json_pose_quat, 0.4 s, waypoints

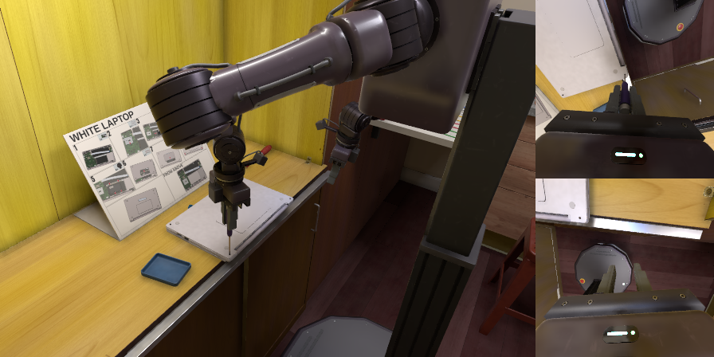R 254 -181 842, 17 3 -99, 16 -99 0, 32. L 350 220 884, 0 0 -100, -91 42 0, 15. Base. Camera -107 846 1501, 42 -73 -54, -85 -52 5
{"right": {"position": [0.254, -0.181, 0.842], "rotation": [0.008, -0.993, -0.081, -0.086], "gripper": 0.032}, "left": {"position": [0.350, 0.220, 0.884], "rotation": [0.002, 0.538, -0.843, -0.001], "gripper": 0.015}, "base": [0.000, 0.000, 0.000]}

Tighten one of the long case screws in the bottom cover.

{"right": {"position": [0.255, -0.181, 0.842]}, "left": {"position": [0.350, 0.220, 0.886], "rotation": [0.002, 0.748, -0.663, -0.001], "gripper": 0.000}}
